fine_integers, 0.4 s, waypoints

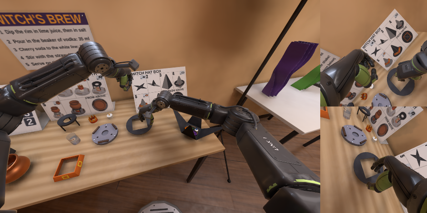R 532 56 87, -2 1 -100, 56 83 0, 44, tips 15 17 124, 24 76 125, 6 76 126, -10 40 66, -22 39 59. L 561 126 301, 14 -3 -99, -98 16 -15, 0, tips 17 -37 106, 19 -57 108, 6 -43 75, -9 -41 66, -21 -39 60. Base. Head -3 41. Camera 109 -2 577, 75 -4 -66, -5 -100 0
53195,5629,8681,-9221,-29789,-33,4371,1501,1726,12417,2368,7591,12523,614,7604,12562,-990,4016,6589,-2156,3903,5945,56121,12559,30106,-19672,23262,-1798,0,1749,-3717,10569,1867,-5688,10758,634,-4334,7473,-949,-4065,6579,-2065,-3910,5965,0,0,0,-490,7214

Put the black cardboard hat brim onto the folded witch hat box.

53495,5175,757,-9231,-29793,-66,4362,1511,1764,12487,2340,7658,12586,611,7621,12567,-992,4017,6598,-2135,3904,5953,56046,12469,30163,-19658,23262,-1785,0,1756,-3710,10566,1863,-5687,10755,553,-4355,7433,-952,-4067,6581,-2127,-3916,5975,5,14,-2,-493,7213
